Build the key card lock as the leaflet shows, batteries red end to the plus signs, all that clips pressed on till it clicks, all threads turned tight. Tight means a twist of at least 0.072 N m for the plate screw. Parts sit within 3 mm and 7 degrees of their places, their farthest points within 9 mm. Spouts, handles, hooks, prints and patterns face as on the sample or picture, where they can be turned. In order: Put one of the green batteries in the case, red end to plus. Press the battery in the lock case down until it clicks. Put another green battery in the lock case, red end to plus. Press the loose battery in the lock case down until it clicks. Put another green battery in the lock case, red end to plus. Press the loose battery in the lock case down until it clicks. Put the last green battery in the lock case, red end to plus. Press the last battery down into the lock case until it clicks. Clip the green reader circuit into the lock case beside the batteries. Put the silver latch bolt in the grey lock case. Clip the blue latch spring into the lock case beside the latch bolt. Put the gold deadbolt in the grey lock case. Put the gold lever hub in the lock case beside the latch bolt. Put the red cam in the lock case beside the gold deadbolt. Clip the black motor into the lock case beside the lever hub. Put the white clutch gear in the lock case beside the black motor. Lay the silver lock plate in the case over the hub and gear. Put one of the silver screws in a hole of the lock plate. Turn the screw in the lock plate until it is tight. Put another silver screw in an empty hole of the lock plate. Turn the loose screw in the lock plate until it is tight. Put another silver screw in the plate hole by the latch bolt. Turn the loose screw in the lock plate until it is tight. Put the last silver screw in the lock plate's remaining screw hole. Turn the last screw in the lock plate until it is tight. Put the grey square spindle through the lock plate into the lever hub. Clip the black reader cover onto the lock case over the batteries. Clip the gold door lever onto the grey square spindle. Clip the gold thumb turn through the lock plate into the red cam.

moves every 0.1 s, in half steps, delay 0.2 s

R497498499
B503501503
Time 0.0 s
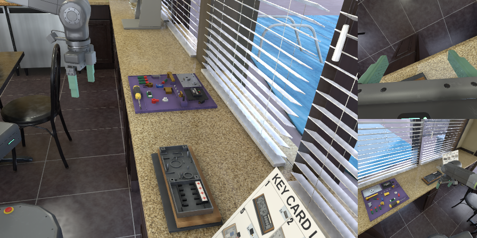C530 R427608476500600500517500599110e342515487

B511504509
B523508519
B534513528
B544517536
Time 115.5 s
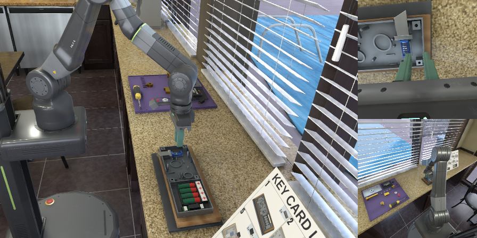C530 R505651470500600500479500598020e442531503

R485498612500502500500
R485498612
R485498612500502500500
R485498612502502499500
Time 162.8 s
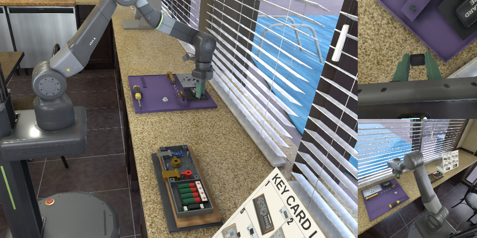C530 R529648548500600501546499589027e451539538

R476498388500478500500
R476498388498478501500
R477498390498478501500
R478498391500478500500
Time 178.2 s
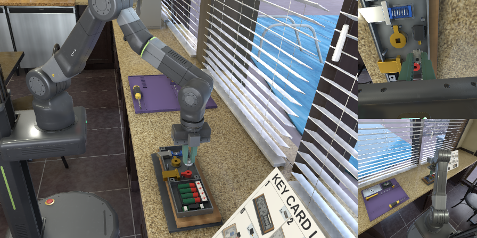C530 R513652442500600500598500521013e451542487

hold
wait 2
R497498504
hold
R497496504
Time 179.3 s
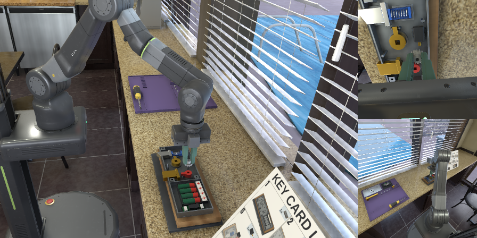C530 R513653442500600500598500521013e451542487

R498514501
R498516501
R498516501
R498514501
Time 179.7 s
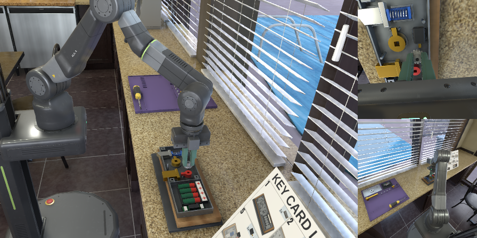C530 R513655442500600500598500521013e452542487

R496508502
hold
hold
R499500503500500500510
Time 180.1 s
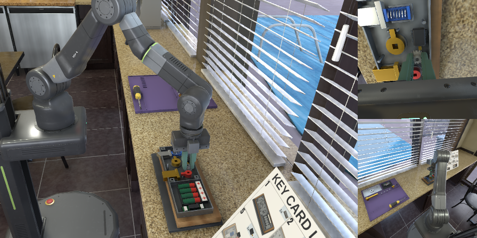C530 R513658442500600500598500521013e453544486

R499500503500500500505
hold
hold
hold
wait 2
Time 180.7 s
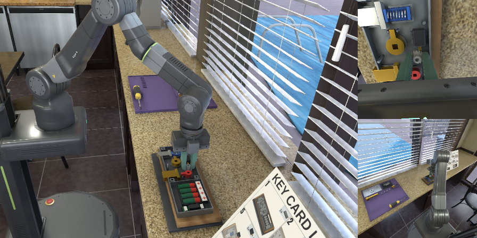C530 R513658442500600500598500521018e453544486

hold
R496478502
R496460502
R498466501
hold
R498498501
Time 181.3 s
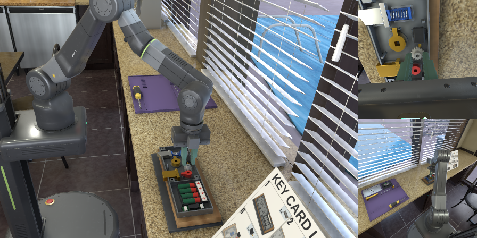C530 R513652442500600500598500521018e451542487

hold
R497496504500500500530
R497490520500498500500
R499486541500494500500
R501488570499488498500
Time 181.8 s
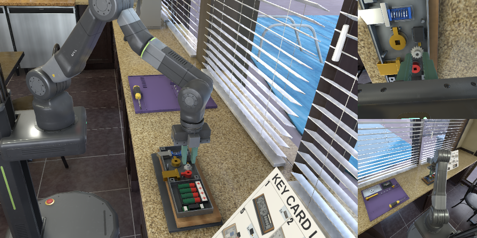C530 R513652443500600500598500521018e451541488

R501492590499484498500
R502496606500480500500
R501498613500480500500
R502498614500480500500
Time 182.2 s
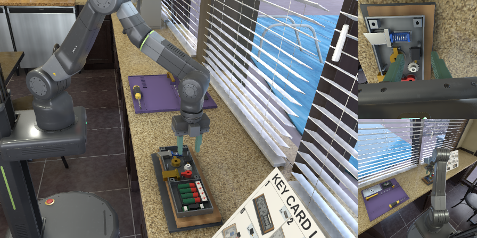C530 R514650459501600500595500530048e448536498

R502496614500480500500
R502498614500480500500
R500500615502480499500
R500498615502480499500
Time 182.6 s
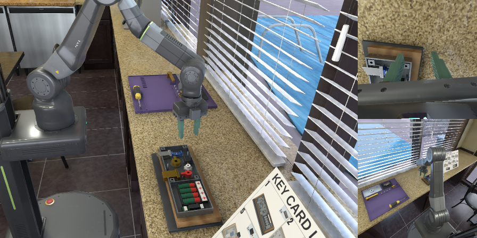C530 R514650480500600499590500543048e447534507

R502498614501480502500
R502498614501480502500
R502500614502480499500
R502498614502480499500
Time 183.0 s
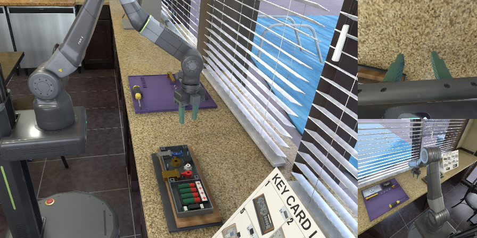C530 R515650508500600499582500558048e445532522

R501498613500480500500
R501500613500480500500
R502500614502480499500
R502498614502478499500
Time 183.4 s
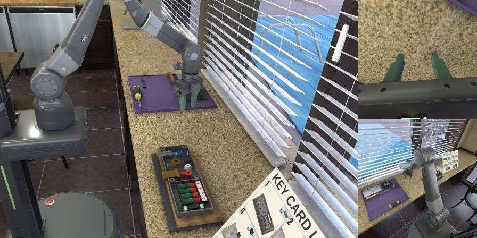C530 R516650533500600499572500569048e444533534

R503498612502478499500
R503498612500480500500
R501498613500480500500
R502498614502480499500
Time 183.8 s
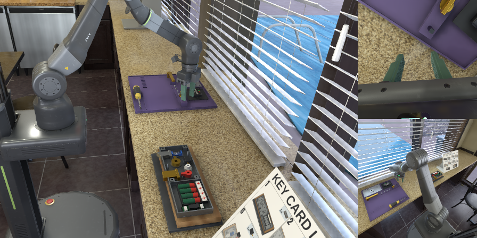C530 R516650555501600500562500579048e444535542

R503500612503480501500
R503498612503480501500
R503498612500480500500
R501498613500480500500
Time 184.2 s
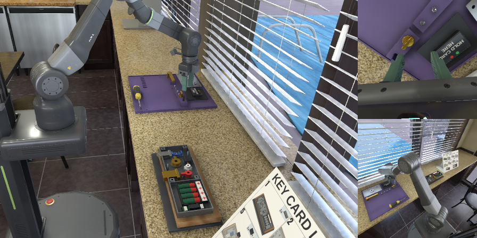C530 R517650579500600500549500587048e444539554

R501500613502480499500
R502500610502480499500
R502500606502480499500
R502502594502482499500
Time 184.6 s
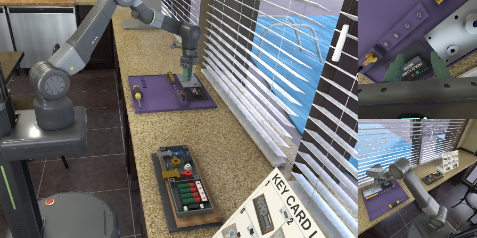C530 R517650607500600500534500594048e445550570

R502506580502486499500
R502510563500488500500
R500516547500490500500
R499518528502494499500
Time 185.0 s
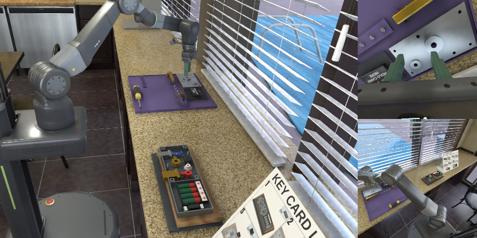C530 R518652627500600500522500598048e446560580

R498518510
R500510500
R499502498
hold
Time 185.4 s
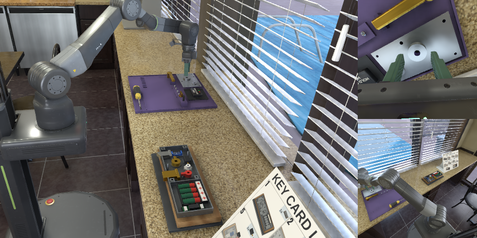C530 R518656633500600500518500598048e447563583

hold
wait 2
R500498496
R501498493
hold
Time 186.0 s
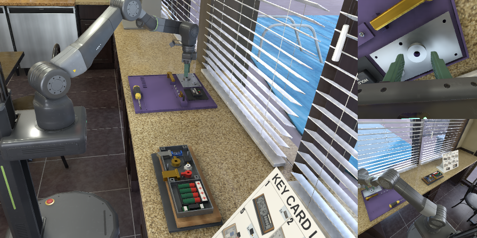C530 R518656633501600500518500598048e447563583

hold
hold
R497506499500498500500
R498518501
R500524500
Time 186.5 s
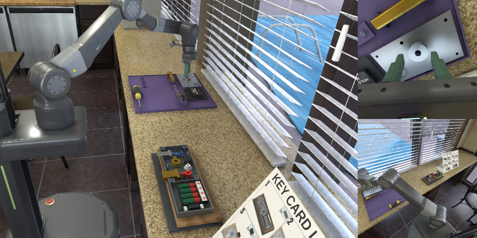C530 R518656632501600500518500598048e447563583

R499524498
R498518496
R499512498
R499506498
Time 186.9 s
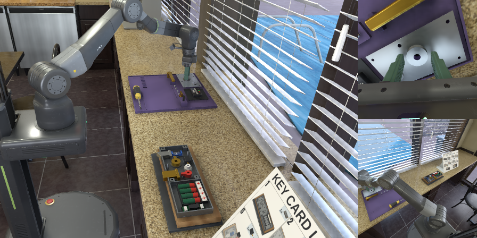C530 R518661632500600500517500598048e448566584

hold
hold
hold
R498496496500500500460
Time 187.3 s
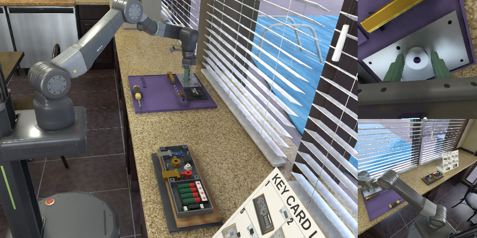C530 R518663632500600500517500598048e448566584

R498498496500500500460
R499498498500500500460
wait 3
R498498496500500500460
R498498496500500500490
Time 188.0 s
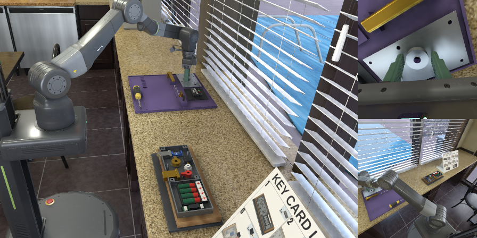C530 R518663633500600500517500598037e448567584

R498498496500500500490
R498498496500500500490
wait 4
R497482499
R498464496
R498446488
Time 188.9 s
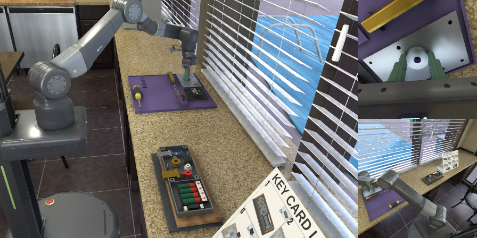C530 R518663632500600500517500598037e448566584

R497440472
R494448442
R492460416
R490474396
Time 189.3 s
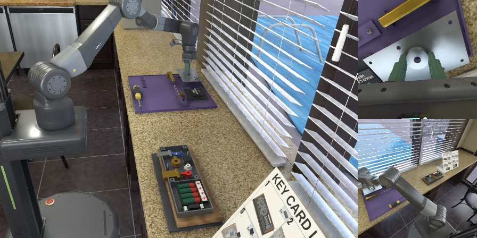C530 R518652626500600500517500598037e446558579

R488486388
R489494386
R489494386
R489494386
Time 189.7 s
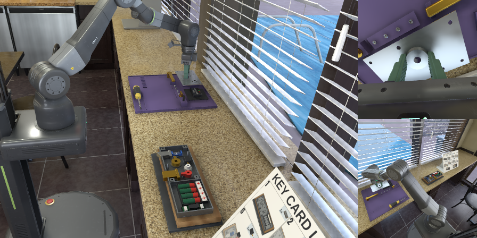C530 R516649603500600500517500598037e444545566

R489494386
R490496388
R490496388
R489494386
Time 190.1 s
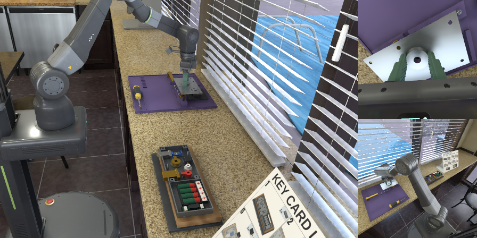C530 R514649579500600500517500598037e442537553

R487494387
R487496387
R488496388
R490494388
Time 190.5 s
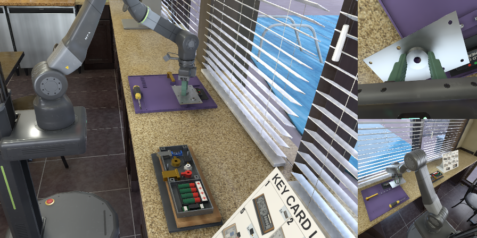C530 R512649554500600500517500599037e441532542

R490496388
R490496388
R488496388
R488494388
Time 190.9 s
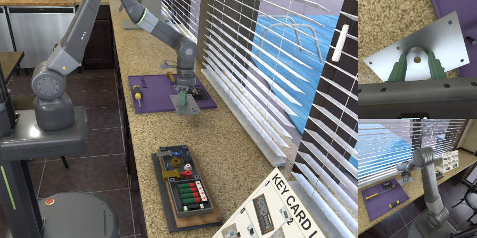C530 R510649530500600500517500598037e440529530

R488496388
R490496388
R490496388
R488496388
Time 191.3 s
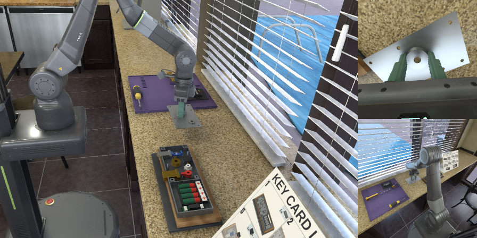C530 R508649506500600500517500598037e440529519

R489496390
R489496390
R489496390
R489494390
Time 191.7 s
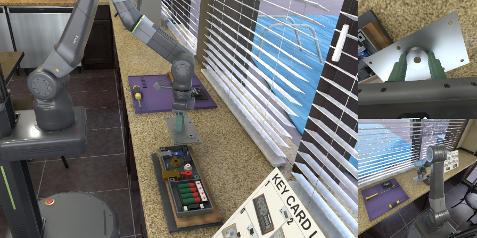C530 R506649481500600500517500599037e441530508

R489494395
R491496407
R492496421
R493496436
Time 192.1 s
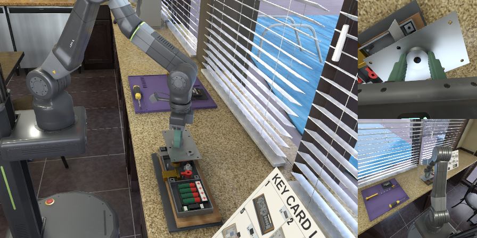C530 R505649461500600500517500598037e442532499

R493496449
R495500469
R495506487
R499504498
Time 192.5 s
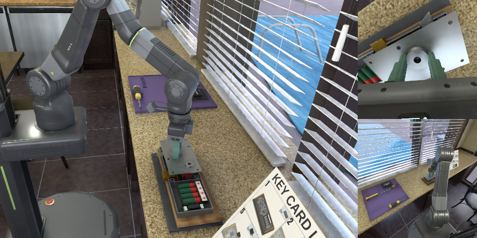C530 R504650447500600500517500598037e444535490

hold
hold
R496494502
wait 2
R497494504
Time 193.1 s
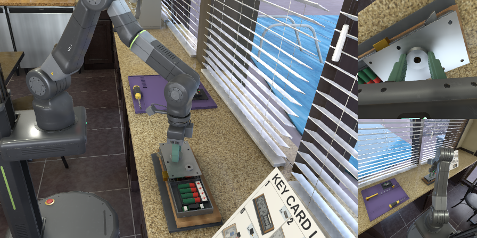C530 R504651447500600500517500598037e444535490

R497494506
hold
R496496502
hold
hold
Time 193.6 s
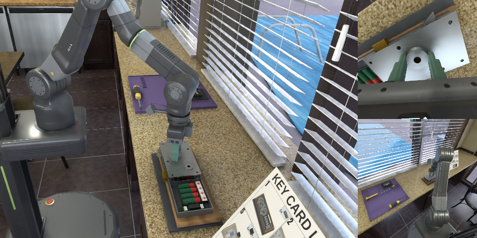C530 R503651447500600500517500598037e444535490

R498498501
R498502501
R498506501
R498508501
R498508501
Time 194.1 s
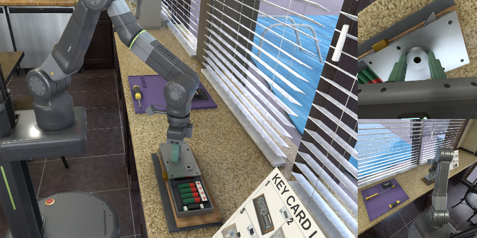C530 R504652447500600500517500598037e445536490

R498508501
hold
R497498504
hold
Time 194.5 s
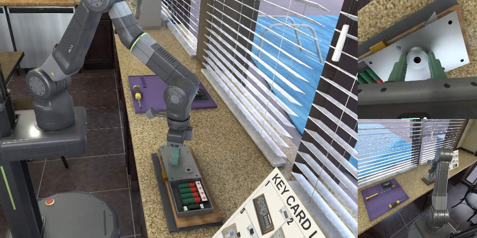C530 R504654447500600500517500598037e446537490

hold
R498500501500502500510
R498500501500502500505
R498500501500500500500
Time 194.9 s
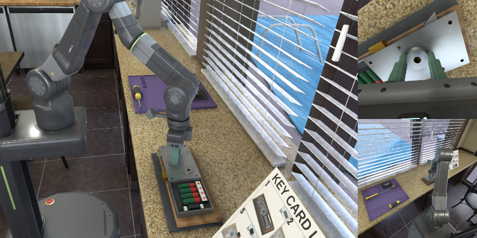C530 R504654447500600500517500598037e446536490

hold
hold
R496498502
hold
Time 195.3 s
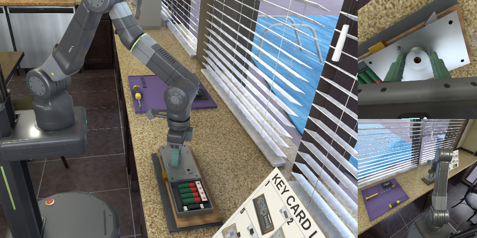C530 R504655447500600500518500598042e446537490

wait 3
R498476501
R498458501
R496468502
R496488502
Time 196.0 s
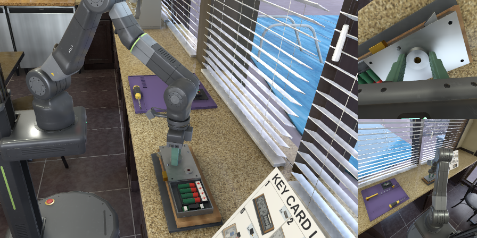C530 R504652447500600500518500598042e444535490

hold
hold
R498496522500496500478
R499494546500488500500
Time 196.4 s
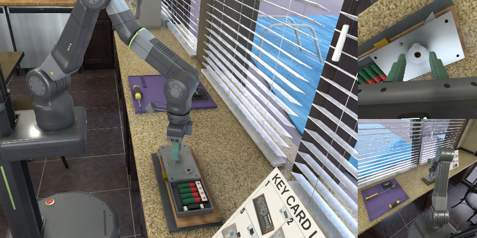C530 R504649447500600500518500598042e443534491

R502496572500482500500
R502498589500476500500
R501498604500472500500
R500498611500470500500
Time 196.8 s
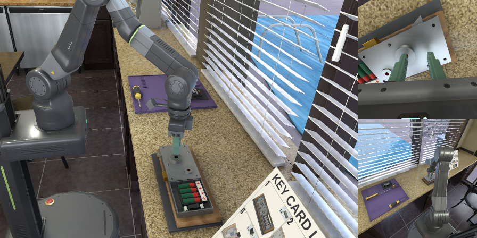C530 R504649458500600500508500600020e442532498

R499498614500470500500
R502498614502470499500
R502496614502470499500
R502498614500470500500
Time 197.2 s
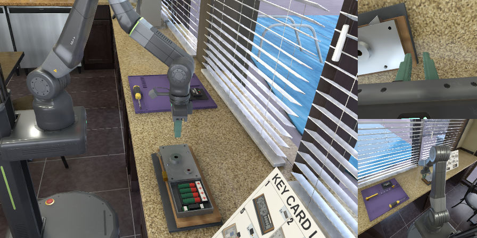C530 R505649482500600499485501599020e440528510

R502498614500470500500
R501498613502470499500
R501498613502470499500
R501498613501470502500
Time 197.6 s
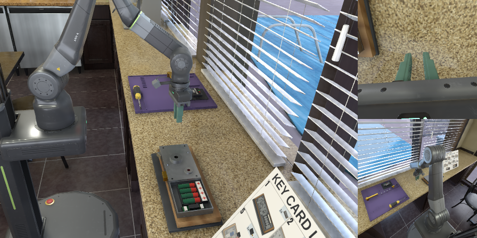C530 R505648507500600499464501593020e438527521

R501500613501470502500
R502500614502470499500
R501498613502470499500
R501498613502470499500
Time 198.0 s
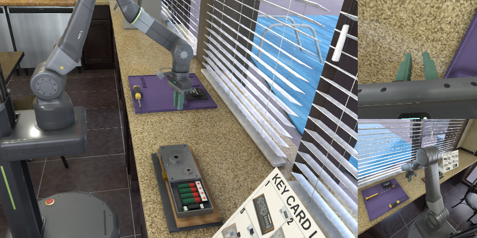C530 R506649528499600499446500584020e437528529

R503498612502470499500
R503498612500470500500
R502500610500472500500
R502502606503472501500
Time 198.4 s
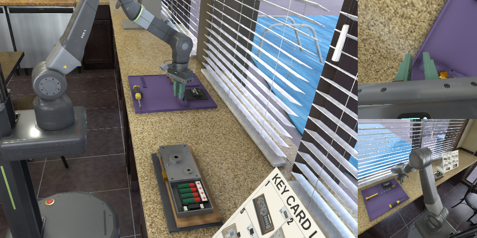C530 R506648556500600500426500568020e437530543

R503506596503474501500
R500512581500478500500
R500520564500482500500
R500524543502484499500
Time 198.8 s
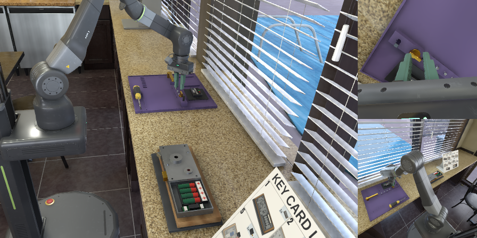C530 R507650578499600500414500551020e438535554

R501526522502490499500
R499520507502496499500
R497512499
hold
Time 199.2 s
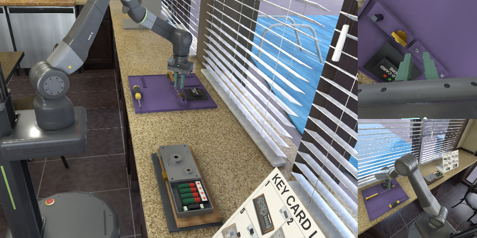C530 R507655587500600500410500543020e440539559

R499498498
hold
hold
R499498498500498500500
hold
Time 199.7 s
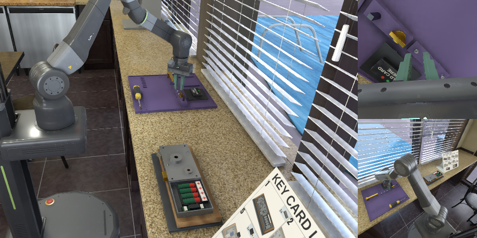C530 R507656587500600500410500543020e441539559

R499498498500500500500
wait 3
R498500496
hold
R500498496
hold
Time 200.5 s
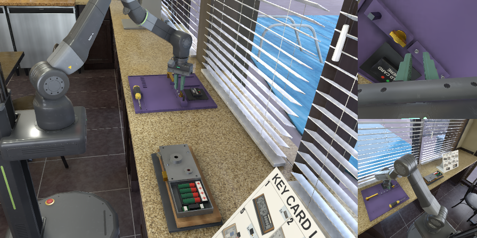C530 R507656586500600500409500542020e441539559

hold
hold
R497510499
R498520501
R500526500
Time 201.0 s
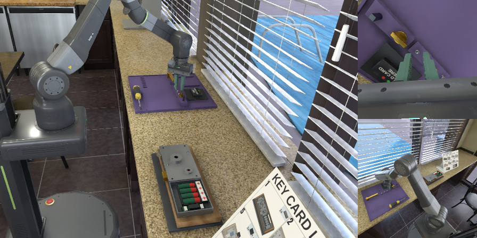C530 R507656586500600500409500542020e441539558

R499524498
R498520496
R499514498
hold
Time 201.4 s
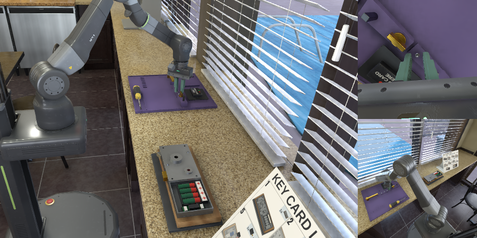C530 R508661586500600500409500542020e443541560

hold
hold
R497498499500500500480
hold
